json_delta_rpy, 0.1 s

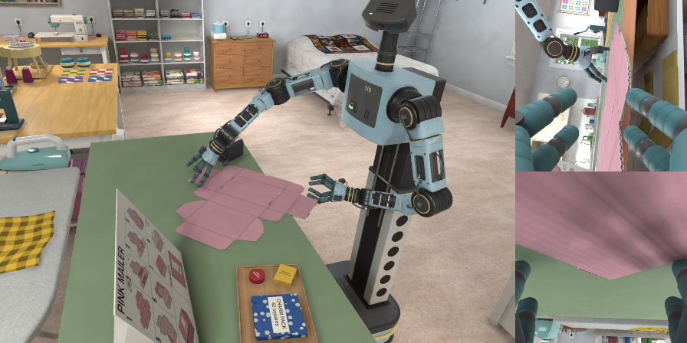R 684 -264 886, 64 -5 -76, 3 100 -4, 112, tips 18 -66 131, 19 67 131, -19 66 131, -19 -66 131. L 247 -44 886, 83 -55 3, -3 -10 -99, 40, tips 19 28 131, 19 -28 131, -19 -28 131, -19 28 131. Base. Camera 874 1073 1655, -29 -82 -49, -95 31 4

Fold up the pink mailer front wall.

{"left": {"position": {"x": 0.7, "y": -0.6, "z": -0.8}, "grip": 0.36}}
